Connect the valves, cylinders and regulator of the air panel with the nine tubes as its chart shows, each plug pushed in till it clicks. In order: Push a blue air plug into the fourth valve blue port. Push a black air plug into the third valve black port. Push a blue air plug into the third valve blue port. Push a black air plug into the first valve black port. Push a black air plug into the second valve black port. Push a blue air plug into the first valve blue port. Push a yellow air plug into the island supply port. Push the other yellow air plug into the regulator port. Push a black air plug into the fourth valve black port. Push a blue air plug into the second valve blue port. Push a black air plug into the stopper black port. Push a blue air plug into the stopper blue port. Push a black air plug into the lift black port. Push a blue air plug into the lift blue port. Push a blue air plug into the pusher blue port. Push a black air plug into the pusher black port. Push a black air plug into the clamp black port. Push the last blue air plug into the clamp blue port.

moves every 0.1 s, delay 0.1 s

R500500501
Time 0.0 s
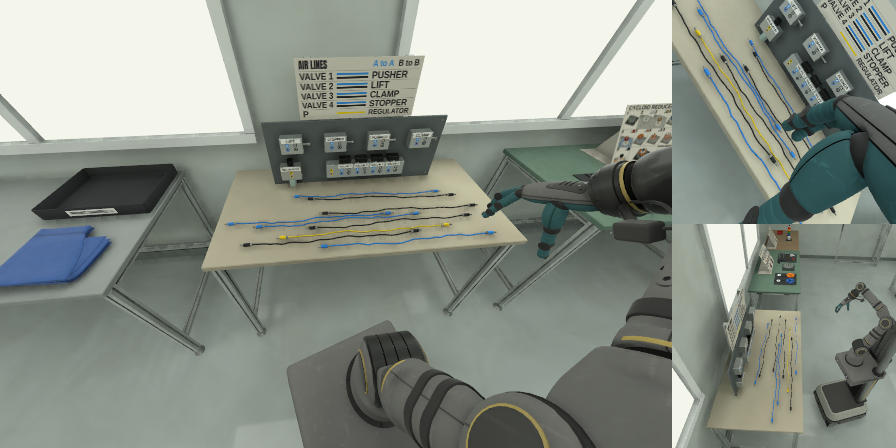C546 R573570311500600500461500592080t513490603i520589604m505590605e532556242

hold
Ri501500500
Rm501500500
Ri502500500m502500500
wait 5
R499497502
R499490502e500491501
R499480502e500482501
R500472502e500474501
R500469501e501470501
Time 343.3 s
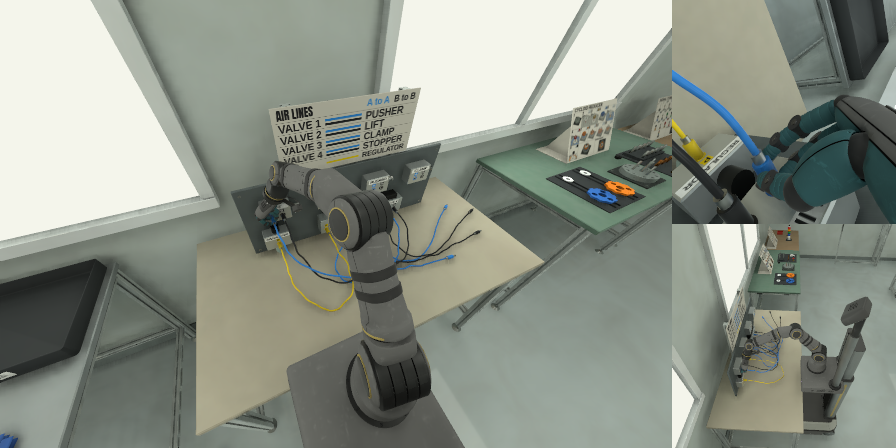C546 R444635383506590543411524461006t514528604i522549606m501546604e508566315

hold
Rt502521492i496489496m503490495
Rt500507498i498496499m501497499
Rt500499500i500501500m499500500
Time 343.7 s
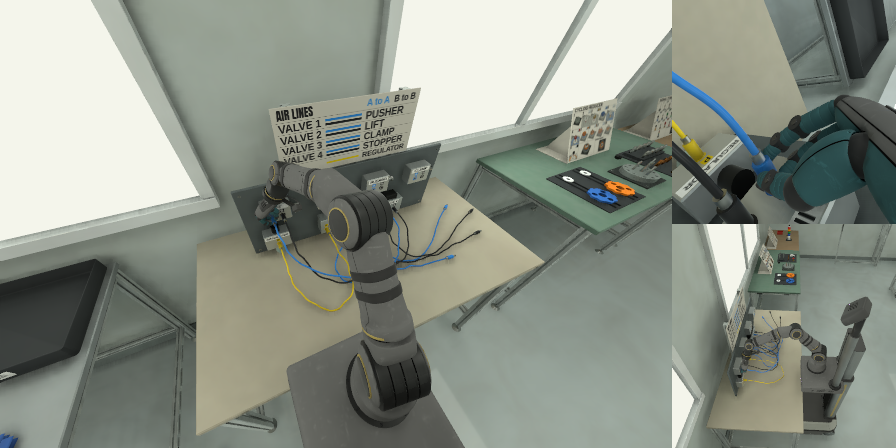C546 R444634383506590543411524462007t515528604i521550606m502547605e508566314

Rt499499500m499501500
Rt499498500i501501500m499502500
Rt500498500i501502500m499503500
Rt499495500i500507499m500508501
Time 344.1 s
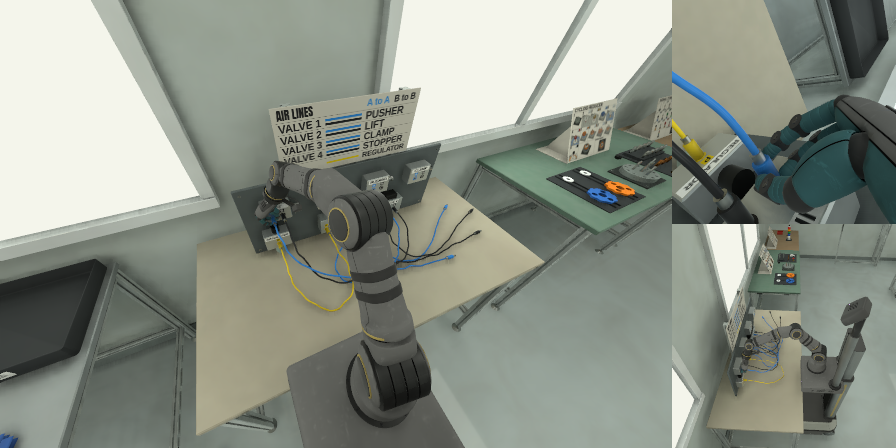C546 R445635383506590543411524462012t514525604i523552606m501547604e508566314

Ri498506499m501510501
R500500502t499498501i498504500m503511502
Ri498501500m503510502
Rt499501500i499499500m504507501
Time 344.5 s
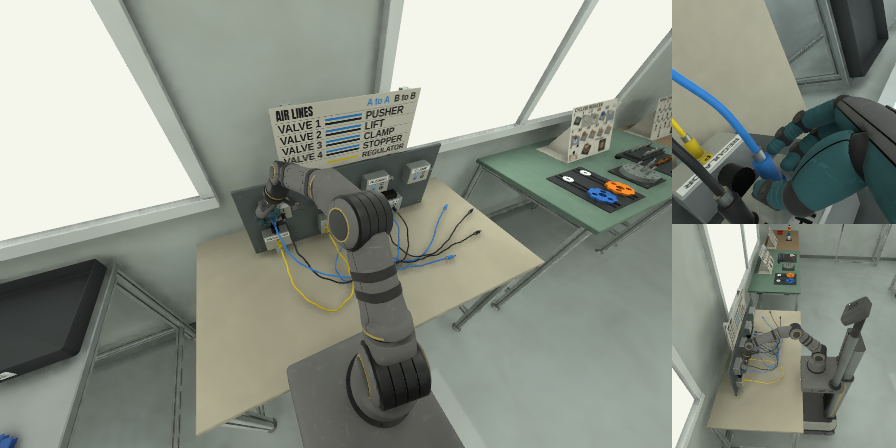C546 R445635383506590543411524462023t513522605i521557605m504558605e508566314

R502500498m503504501
R504501495500501500500m501498500
Rm499496500
R503500497
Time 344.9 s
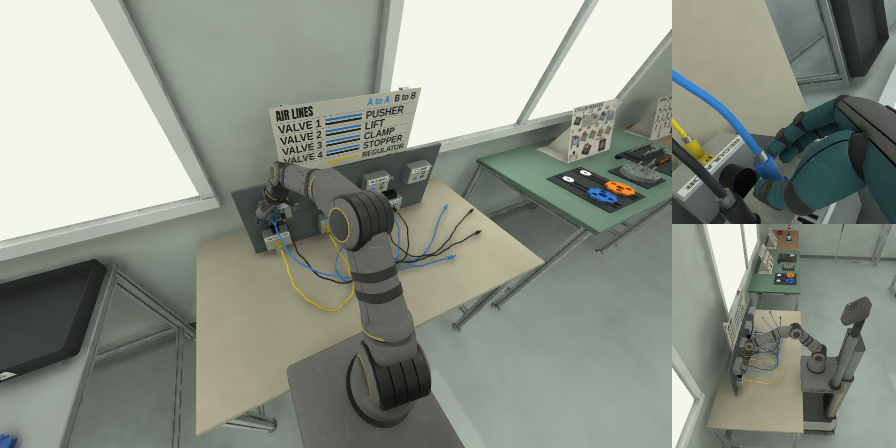C546 R445635383506590543410524463022t513523604i520556605m506559606e509565313

hold
Rm500499500
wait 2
Rt500504500i500495500m500495500
R501500500
Ri500495500m500494500
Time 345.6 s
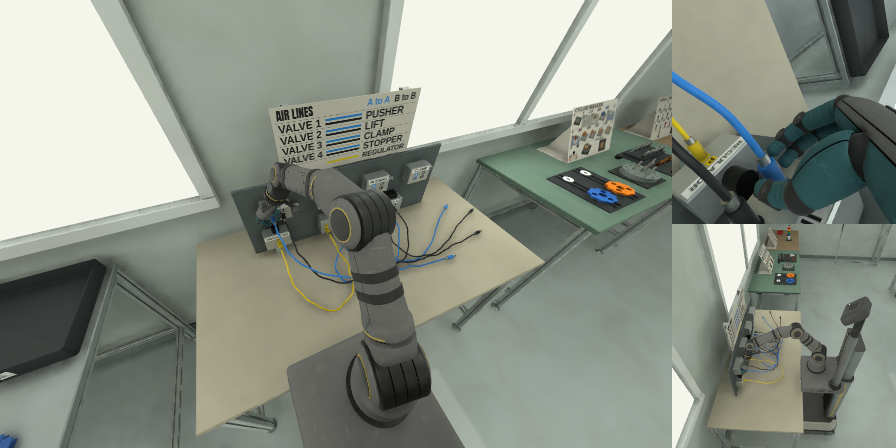C546 R445635382507590543410524463017t513524604i520554605m505554606e509565313

Rt500503500i500495500m500494500
Rt500503500i500501500m500494500
Rt500505499i499497499m500497498
Rt502517494i498491497m499492495
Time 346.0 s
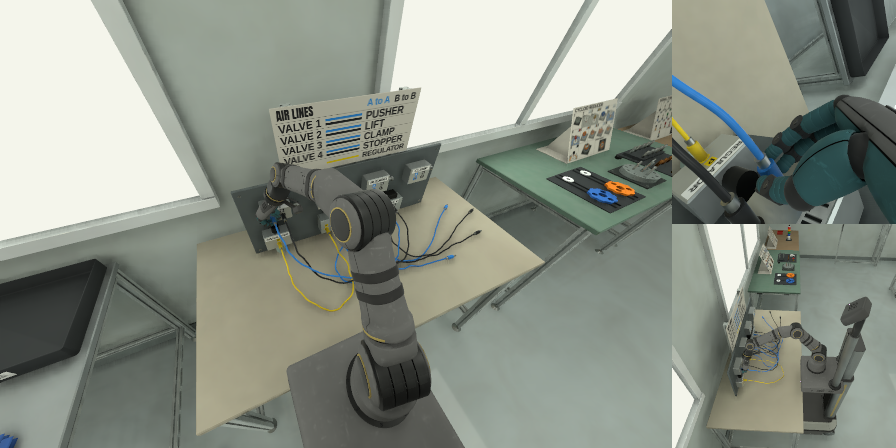C546 R446635382507590543410524463011t513527604i520551605m506550606e509565313

Rt503528487i497485494m499486492
R501499502t504530484i498484493m499485491
R500499506500498500500t504530485i498483493m499484492
R500500509500497500500
R500500512500495500500i495484493
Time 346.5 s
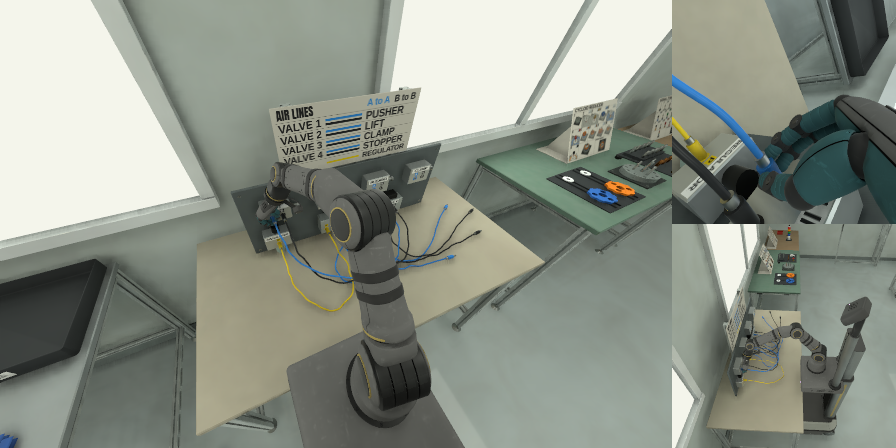C546 R445635383506590543411524461006t514530603i524549605m501549605e508566314

R501501514501496500500t503528486
hold
R501501509501500500500
R500501505501504500500
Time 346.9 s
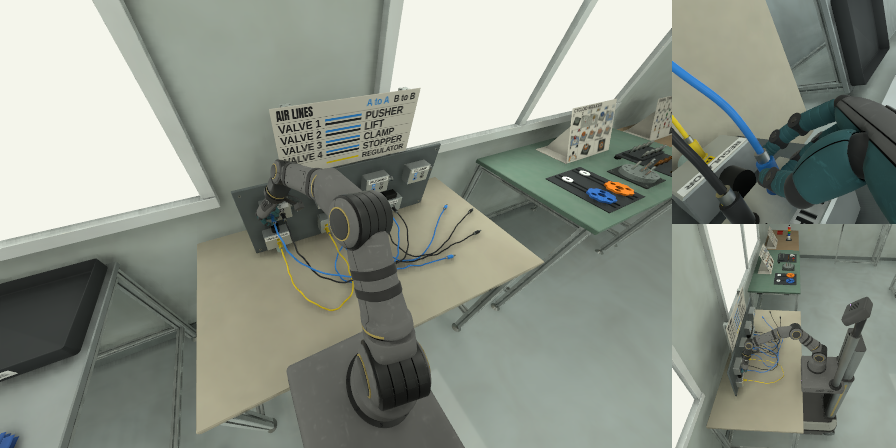C546 R445635384504590543413524458006t515531603i524551606m500548605e508567317

R500502502501505500500
hold
hold
R501501503
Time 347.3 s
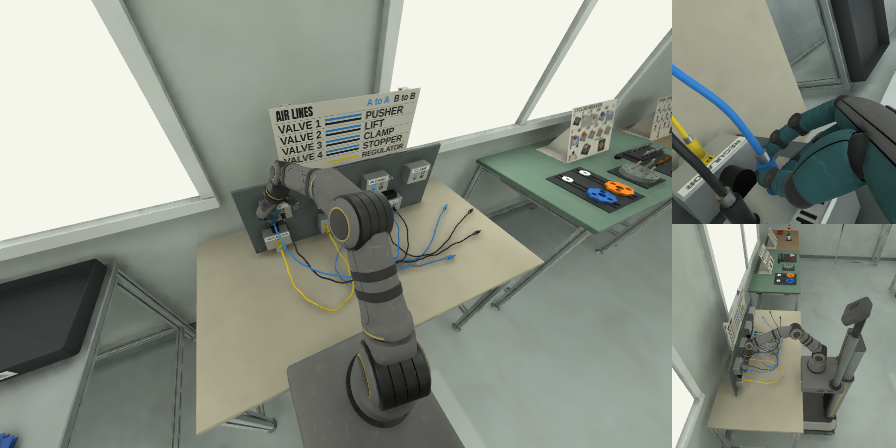C546 R445635383506590543411524460006t514531603i523551606m500549605e508566315

hold
hold
hold
Rt501514494i496491497m504492496
Rt501500500i500499500m500499500
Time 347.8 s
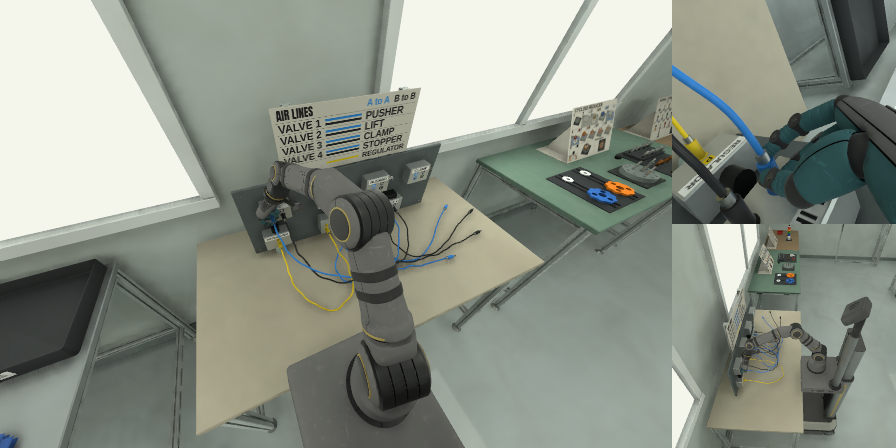C546 R445635383506590543411524461006t514531603i523551606m500549605e508566314

Rt500499500i500501500m499501500
Rt500499500i500501500m499502500
Rt500499500i500502500m499503500
Rt500498499i500503499m499504500
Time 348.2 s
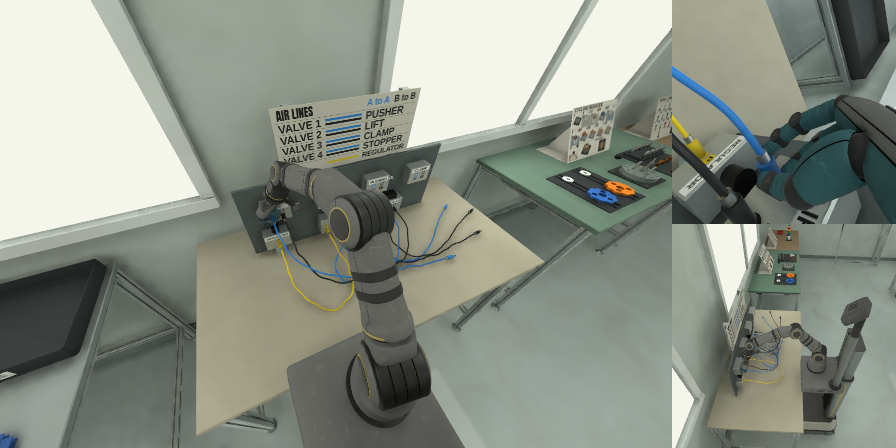C546 R445635383506590543411525461011t514528604i524554606m500550604e508566314

Rt499493500i498505499m500509501
Rt499492500i497504499m502510501
Rt499495501i497502500m505511501
Rm505508501
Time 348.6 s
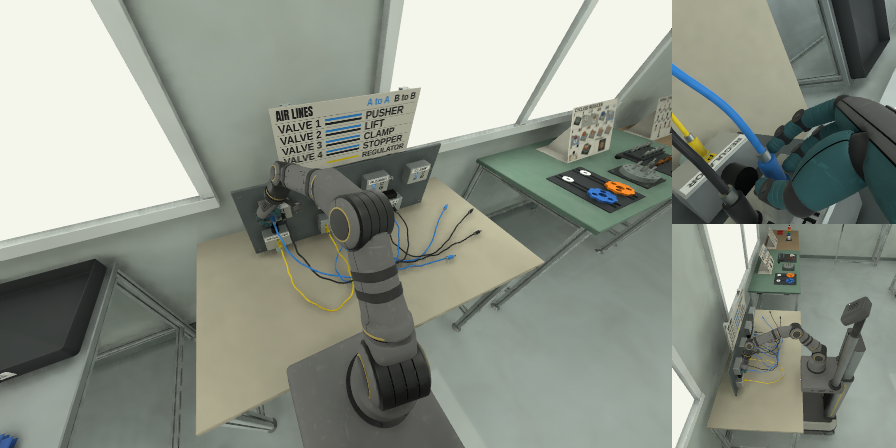C546 R445635383506590543411525461024t513522604i521558605m502559605e508566314

R500499499m505503501
R501496497m501497500
R502490492i500499500m500495500
R503482484
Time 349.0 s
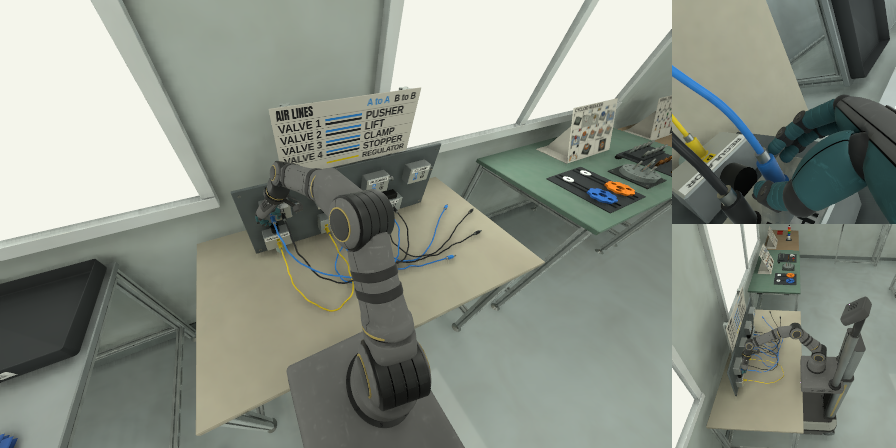C546 R445634383506590543411525462024t513521604i520558605m506559605e509565313

R505475477500502501500
R508470470500504501500
R515469472500509502500
R525472479501515503500
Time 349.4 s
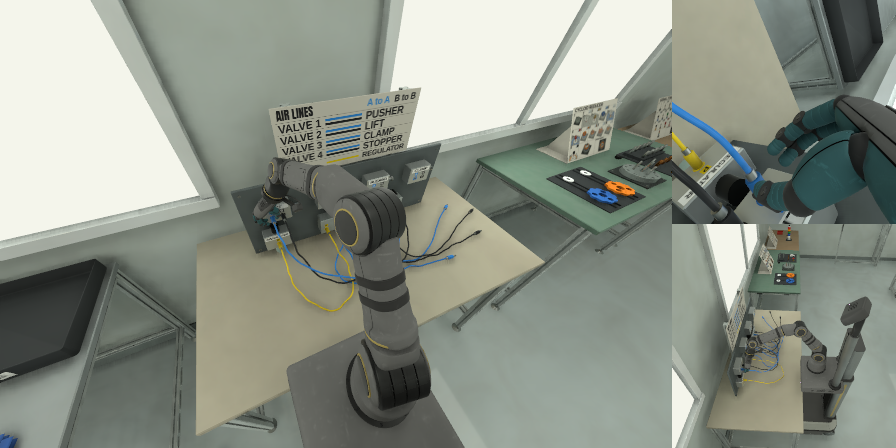C546 R448625374507590543409523466023t513522604i520557605m506557605e512558305

R535479486501521505500
R545486492501525506500
R551492497501526506500
R554495501501527506500
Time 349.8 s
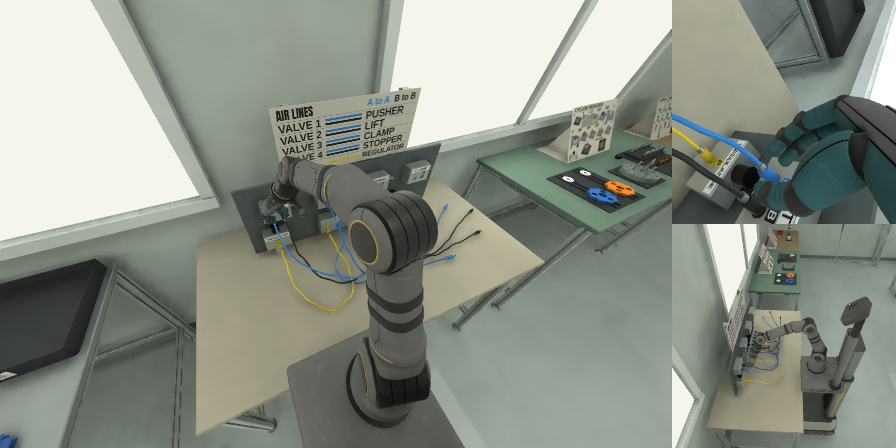C546 R459621371511590543403519487023t513522604i520557605m506557605e517552293

R553497509501527506500
R551497517501527506500
R550497524501527506500
R551497529501527506500
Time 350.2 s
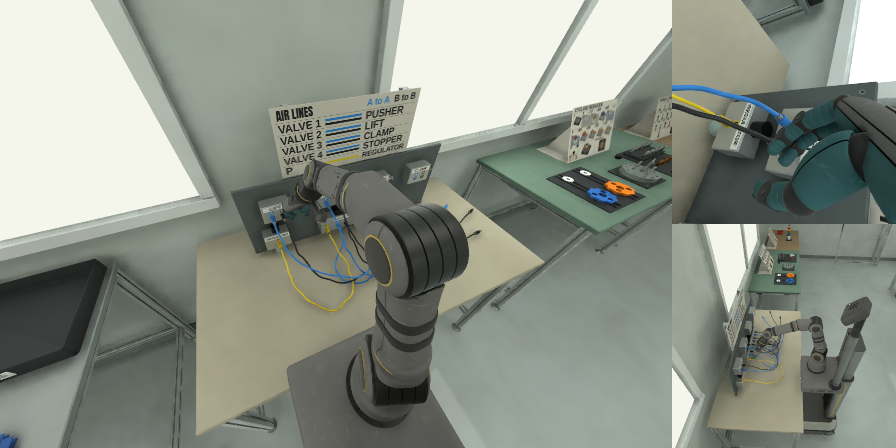C546 R475620375517590540402512515023t513522604i520557605m506557605e519549286

R553497529501527506500
R555497529502527506500
R559497524502528505500
R562498518502527505500
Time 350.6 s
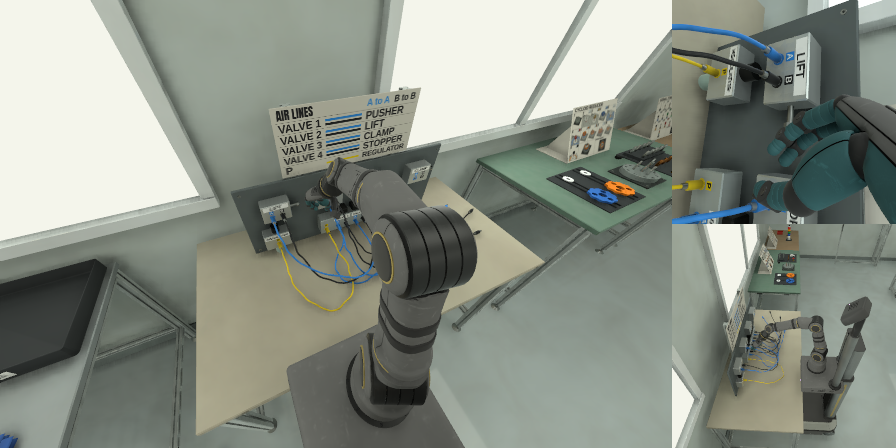C546 R491619383522591535409506542023t513522604i520557605m506557605e521549285

R565499507502528506500
R567500494502527506500
R566500482502527506500
R566499473501527506500
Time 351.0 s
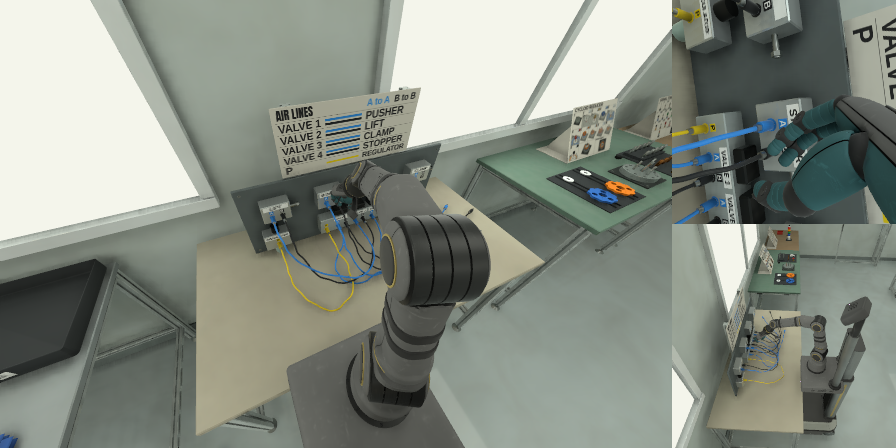C546 R511619383526592530425499566023t513522604i520557605m506557605e522548280

R564499469501527506500
R562500467501527506500
R558500467501527506500
R555500468501527505500
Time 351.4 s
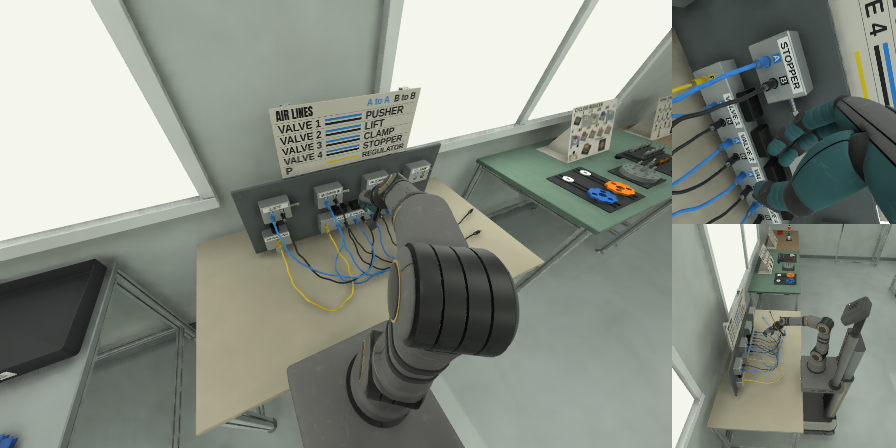C546 R530618373527593524447493584023t513522604i520557605m506557605e522548269

R548500472501524505500
R538500478501520504500
R526501485500514503500
hold
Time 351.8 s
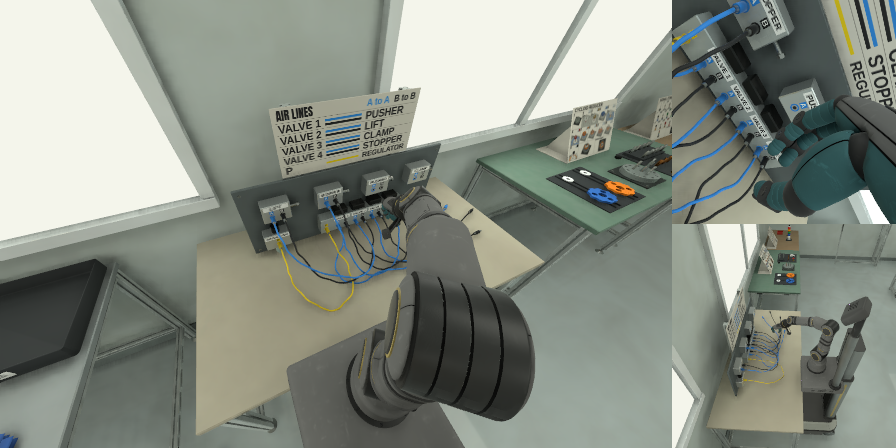C546 R543618365527594519468490594023t513522604i520557605m506557605e520549263

hold
hold
R501500500
hold
hold
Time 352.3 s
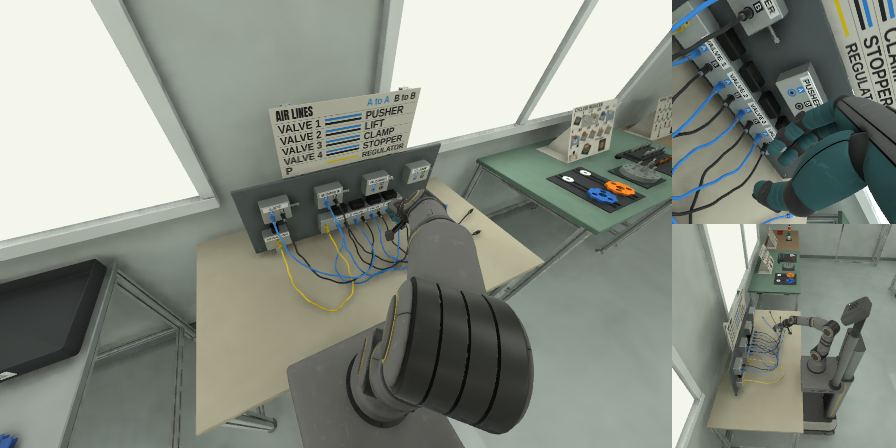C546 R545619364527594518471490595023t513522604i520557605m506557605e519549262

B500497500
B499487500
B498473500
R503500502500500500500 B497458500
B496447499
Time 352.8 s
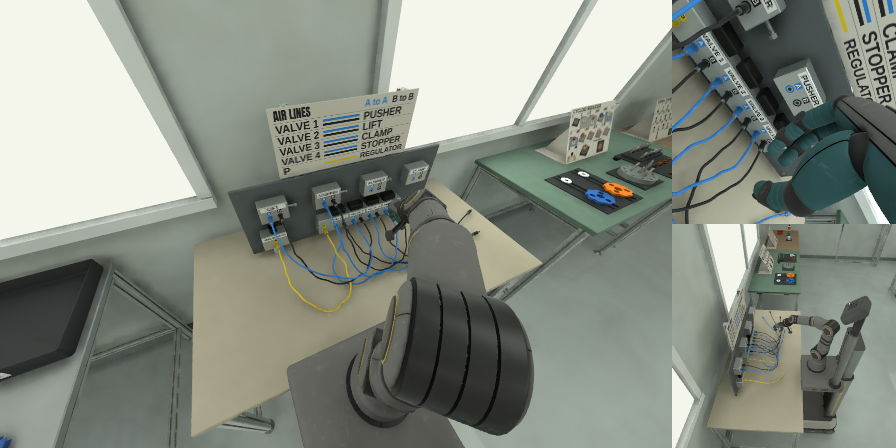C546 R545618364528594518471490595023t513522604i520557605m506557605e523549263

B495439499
B495435499
B495435500
B495439500
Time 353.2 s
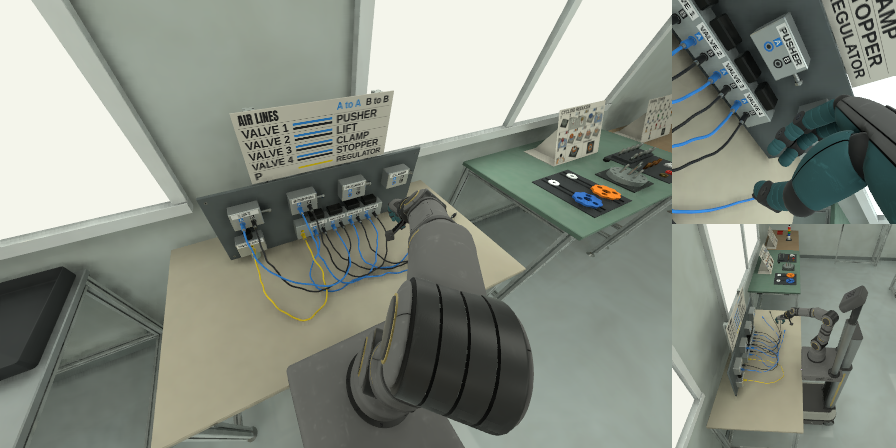C546 R544618364528594518471490595023t513522604i520557605m506557605e522549263

B496447500
B497459499
B498473499
hold
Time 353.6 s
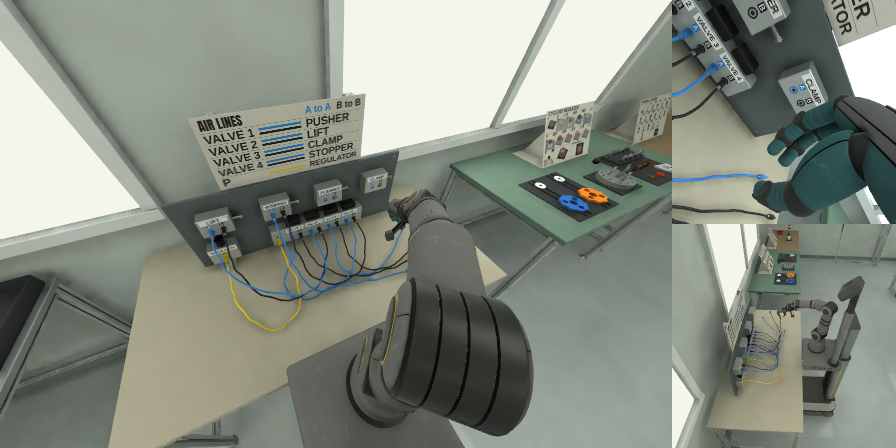C547 R544619364527594518471490595023t513522604i520557605m506557605e519549262

hold
hold
hold
hold
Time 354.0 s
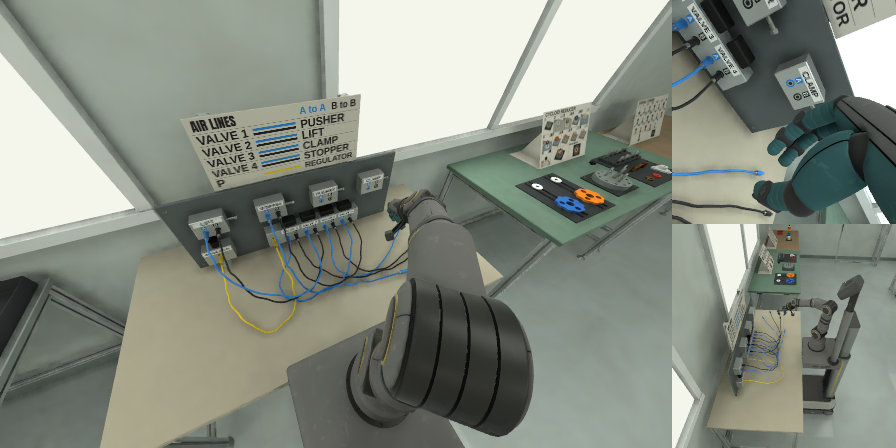C546 R545618364528594518471490595023t513522604i520557605m506557605e519549262

hold
hold
R503505504
R507513507
R515527515
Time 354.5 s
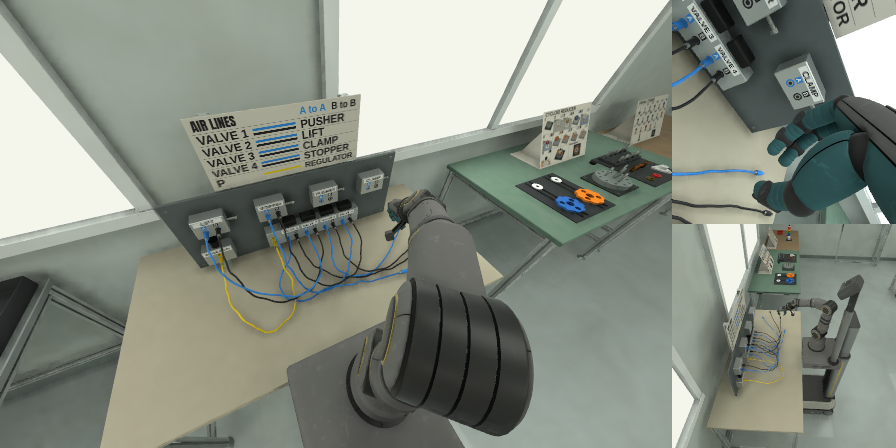C546 R545619364528594518471490595023t513522604i520557605m506557605e520548263

R522541520
R527554520500499500500
R528562513
R524565498
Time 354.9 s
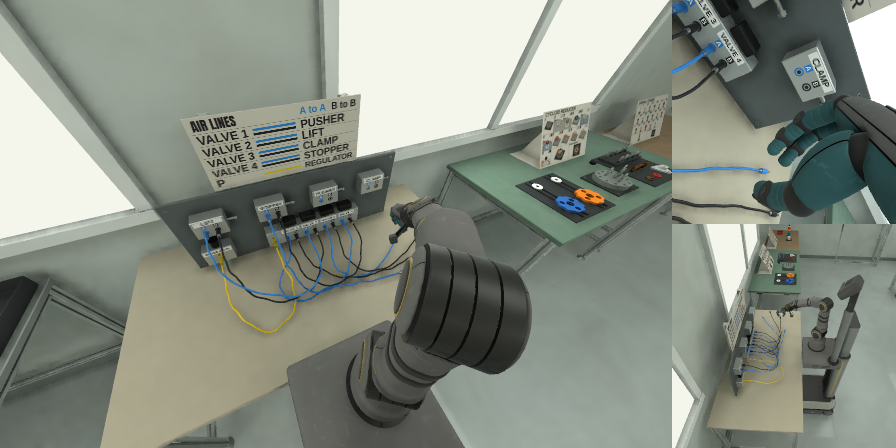C546 R550631370526595518470490595023t513522604i520557605m506557605e525548277

R519566485
R517565481
R519565484
R521565491
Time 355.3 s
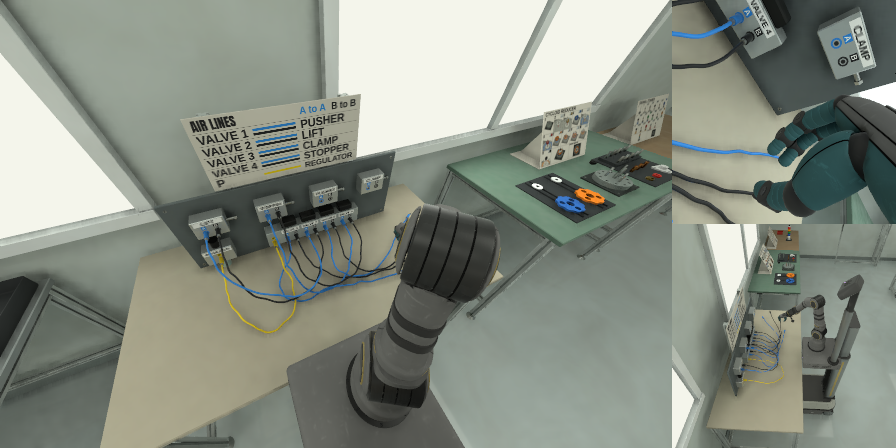C546 R557654366526595518469490595023t513522604i520557605m506557605e528551291

R521564496
R519559499e502537565
R514552499500500499500e494539559
R509540500e490534546
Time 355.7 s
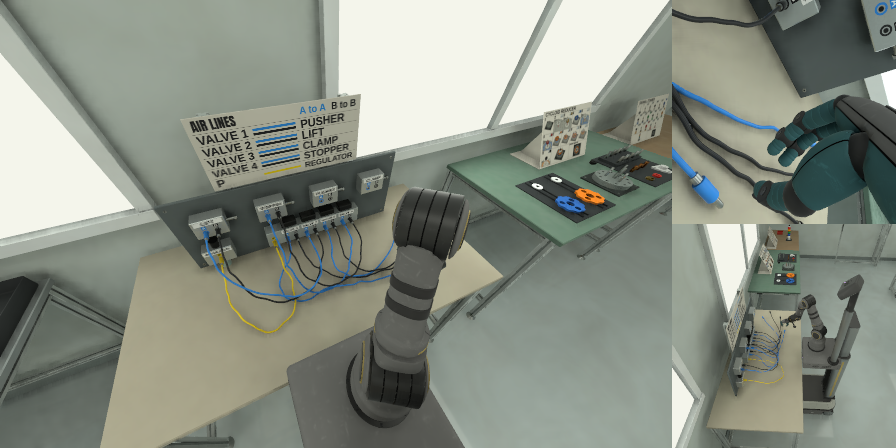C546 R562670365527595518470490595023t513522604i520557605m506557605e530561310

R504527500e491526531
R502515500
hold
hold
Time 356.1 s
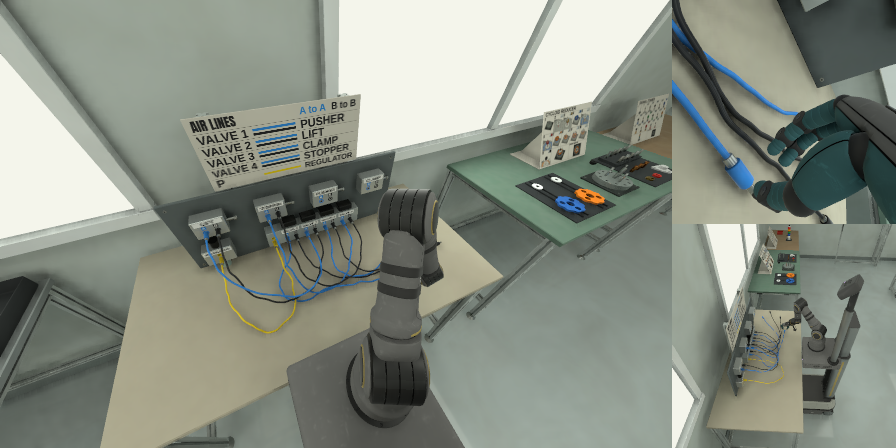C546 R564679364527594518470491595023t513522604i520557605m506557605e528567318

hold
hold
R499504501
R497509502e495509509
R497515502e492516514
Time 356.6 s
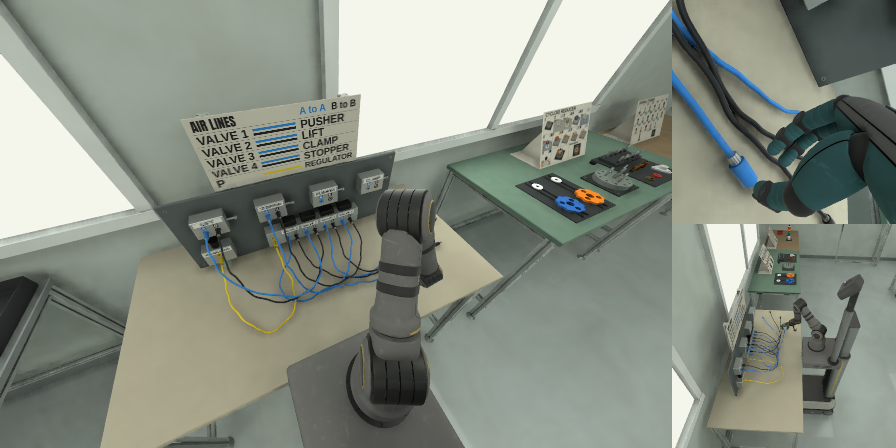C546 R564680364527594518469491595023t513522604i520557605m506557605e528568319

R497519502e491520517
R497518501e493519516
R499515500e495516513
R499510500
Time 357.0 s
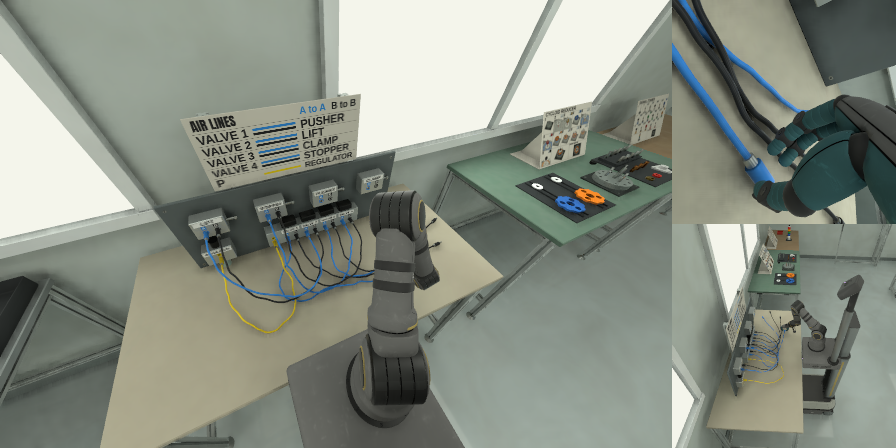C546 R563686365527594518469491595023t513522604i520557605m506557605e525574323

hold
R500502501
hold
hold
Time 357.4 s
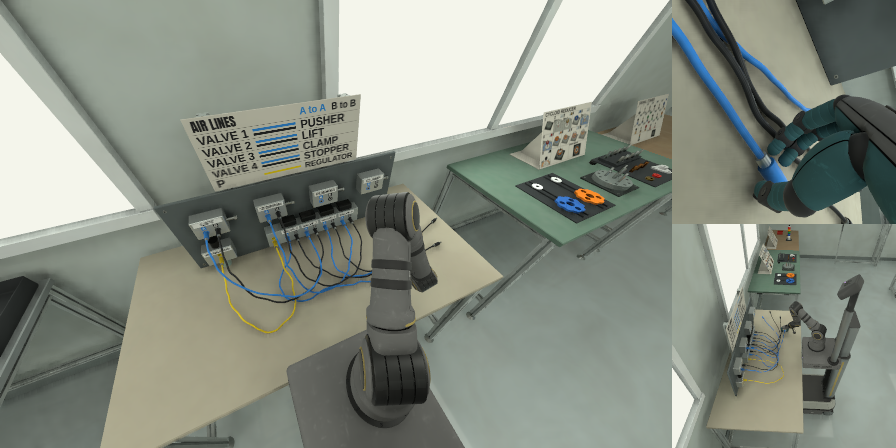C546 R563687365528594518469491595023t512522604i520557605m506557605e525575325

Rt500501500i500497500m500497500
Rt500503500i500495500m500495500
Ri500495500m500494500
Rt501504500i500495500m500494500
Rt501504500i500495500m500494500
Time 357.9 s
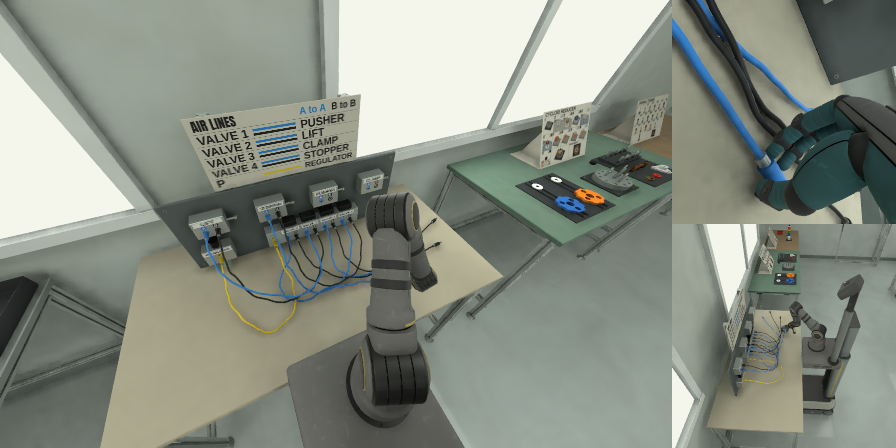C546 R563687365528594518469491595015t512524604i520552605m506551606e525575325

Ri500495500m500494500
Rt500499500i500494499m500499499
R500501499t500503499i499497499m499497498
Rt501513497i498494498m499493497
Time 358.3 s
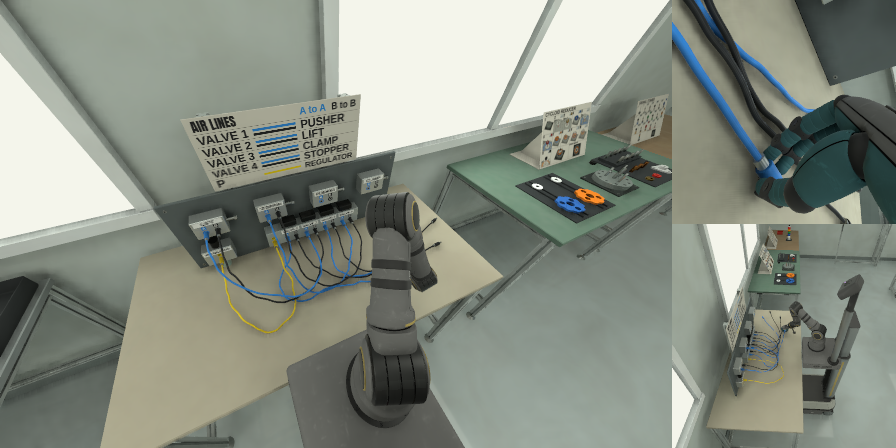C546 R563687365527594519469490595012t512524604i521548606m506548605e525575324

Rt503522493i498492497m499490496
Rt503524491i498490496m499489495
R500496500i498488495m499488494
R500491500500499500500t503523491e493495496
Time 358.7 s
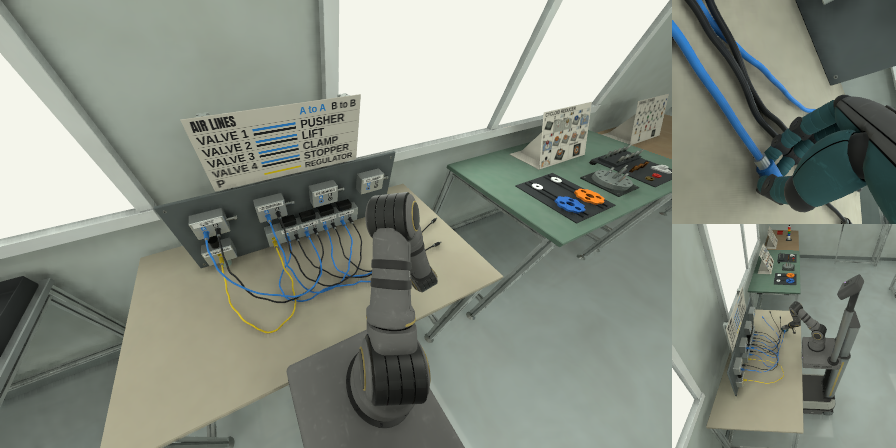C546 R563687365527594518469490595008t512527604i520548605m505548605e525575324

R499480501500498499500t502519493i498490496m500489495e485489492
R496469502500496498500t502516495i498492497m500492497e481482485
R489461504501492496500
R483457505501487494500m498492496
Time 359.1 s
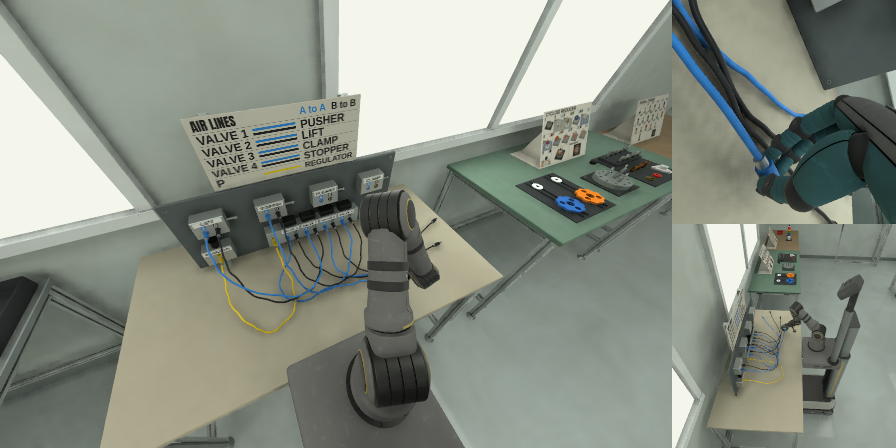C546 R562679365528594520466491594009t513526604i520548605m506547606e520570321

R477456506501482491500t502517494
R474456507501479490500
R472456508501477489500
R471457509501476488500
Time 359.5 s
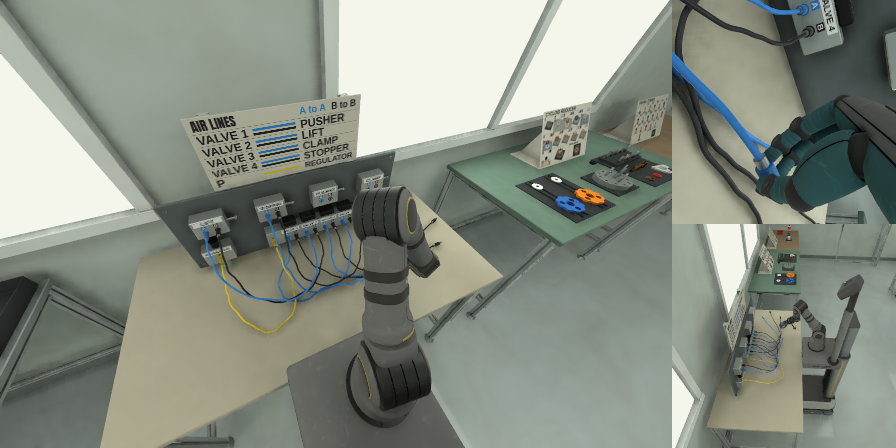C546 R554664368533590528445495583008t513526604i520548605m505547605e517560309

R471456509501476488500
R471457509501476488500
R472456509501476489500
R472457511502476489500t501518494i498491497
